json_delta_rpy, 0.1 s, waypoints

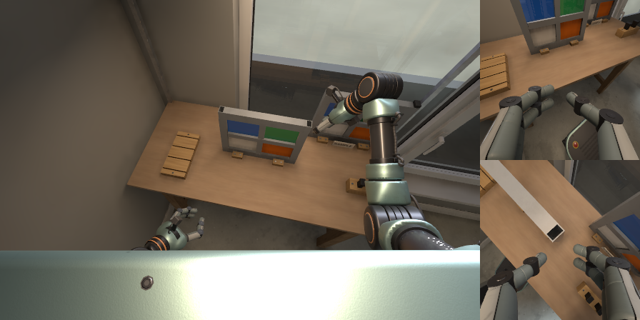R 572 -278 1100, 26 20 -94, 61 -79 0, 40, tips 0 -29 145, 12 28 147, -12 28 147. L 297 142 975, 64 -45 -62, -62 -78 -6, 18, tips 0 18 145, 12 -17 146, -12 -17 146. Base. Head 0 61. Camera 118 0 1684, 49 0 -87, 0 -100 0

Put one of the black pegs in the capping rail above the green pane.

{"right": {"position": {"x": -10.2, "y": -29.2, "z": -14.0}, "rotation": {"roll": -0.5, "pitch": 0.4, "yaw": -5.6}, "thumb": {"thumb_x": 0.0, "thumb_y": -0.5, "thumb_z": 0.0}, "index": {"index_x": 0.0, "index_y": 0.1, "index_z": 0.2}, "middle": {"middle_x": 0.0, "middle_y": 0.0, "middle_z": 0.4}}, "left": {"position": {"x": 0.5, "y": 0.2, "z": -0.2}, "rotation": {"roll": 0.0, "pitch": 0.4, "yaw": -0.7}, "thumb": {"thumb_x": 0.0, "thumb_y": 0.1, "thumb_z": 0.0}, "index": {"index_x": 0.0, "index_y": -0.1, "index_z": -0.1}, "middle": {"middle_x": 0.0, "middle_y": -0.1, "middle_z": 0.0}}, "base": {"forward": -0.2, "left": 0.0, "turn_left": 0.0}, "head": {"pan": -0.5, "tilt": -0.2}}
